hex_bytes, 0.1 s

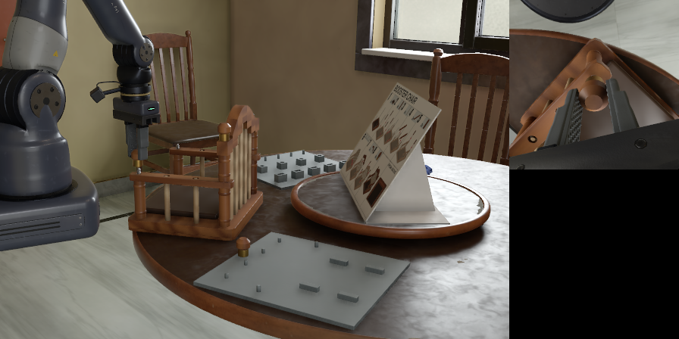R -257 355 1391, 0 100 0, -71 0 70, 27. Base. Camera 535, 0 27 96, 100 -1 0

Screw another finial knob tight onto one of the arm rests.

7FF80582A801803808FFF800800800
